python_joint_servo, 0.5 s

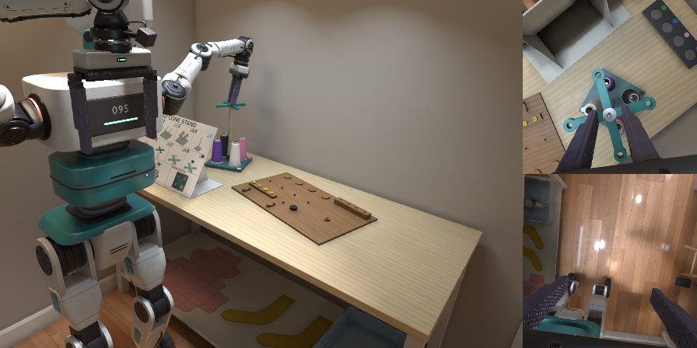R joints 150 28 -122 87 -40 97 -133, 410 -162 458, 0 0 -100, 0 -100 0, 128. L joints 56 128 -83 33 -68 106 -33, -145 749 313, -10 -18 -98, -87 49 0, 36. Torso joints 401. Base. Camera 1058 -550 701, -56 73 -39, 77 63 6
right.servo_j([2.625, 0.484, -2.129, 1.523, -0.691, 1.689, -2.318])
right.gripper.move(0.128)
left.servo_j([0.970, 2.228, -1.448, 0.574, -1.180, 1.853, -0.568])
left.gripper.move(0.036)
torso.move(0.401)
base.move(0.000, 0.000, 0.000)

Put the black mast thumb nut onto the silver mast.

right.servo_j([2.627, 0.487, -2.129, 1.525, -0.691, 1.689, -2.317])
left.servo_j([0.907, 2.295, -1.379, 0.671, -1.138, 1.876, -0.429])
left.gripper.move(0.044)
